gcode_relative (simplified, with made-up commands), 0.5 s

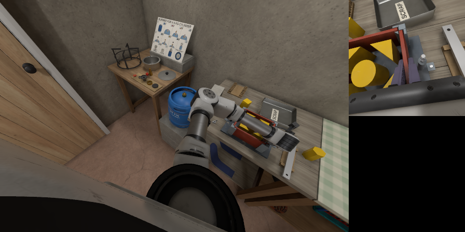R 728 -389 848, 66 -26 -70, -37 -93 0, 9. Base. Camera 241 24 1434, 59 20 -79, 32 -95 0

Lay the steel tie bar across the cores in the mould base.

G91 G1 X0.1 Y0.3 Z-0.2 A0.0 B0.0 C0.0 S24.4
